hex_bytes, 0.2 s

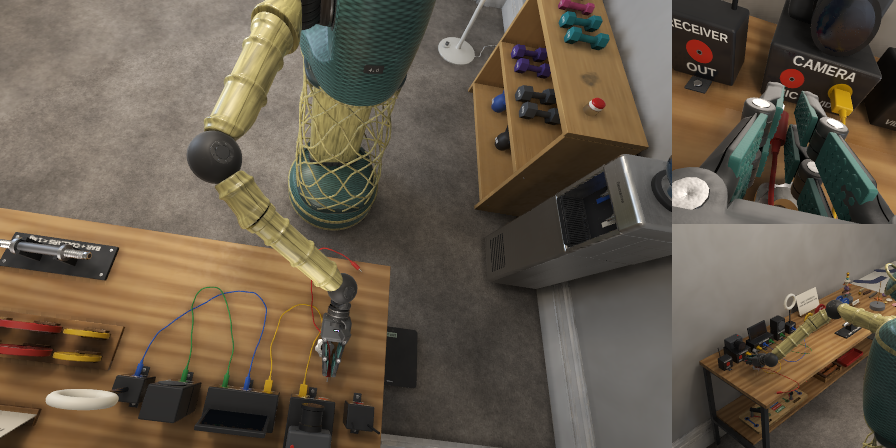R 91 991 -44, -11 42 -90, -99 1 13, 13. Base. Camera 1055, 10 92 37, 99 -11 0

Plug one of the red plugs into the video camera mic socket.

7FE80880D800800800F0F800800800
